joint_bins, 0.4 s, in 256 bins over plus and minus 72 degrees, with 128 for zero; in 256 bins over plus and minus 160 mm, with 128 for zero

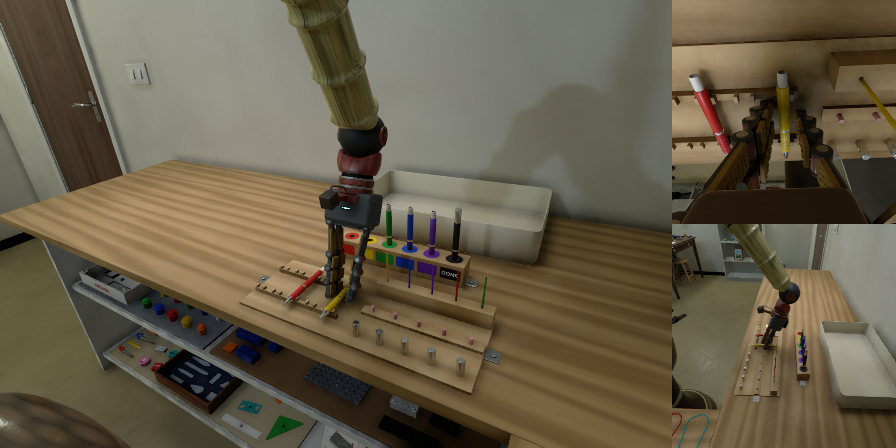R joints 3 54 17 73 3 56 5, 625 -17 28, -34 6 -94, -18 -98 0, 24. Torso joints 292. Base. Camera 100 -235 436, 83 35 -44, 36 -93 -7

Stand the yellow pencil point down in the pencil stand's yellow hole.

128 128 128 128 128 128 128 0 128 128 128 128
